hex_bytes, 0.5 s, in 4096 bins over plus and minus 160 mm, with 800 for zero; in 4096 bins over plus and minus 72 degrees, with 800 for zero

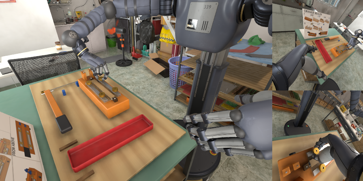R -193 343 671, 0 100 -1, 98 0 -18, 21, tips 16 28 124, 24 63 125, 6 64 125, -10 43 56, -22 42 51. L 148 186 213, -19 57 80, 92 -18 34, 96, tips 15 12 123, 21 -106 124, 4 -106 125, -13 -107 122, -28 -104 102. Base. Camera 441, -2 54 84, 100 3 0

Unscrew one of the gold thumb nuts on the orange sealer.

8087F280780980CDD7B618027D98038048218048018377FF8027E38357F97F881F800800800800800800000800800800800800800800800800800800800800800800800800801
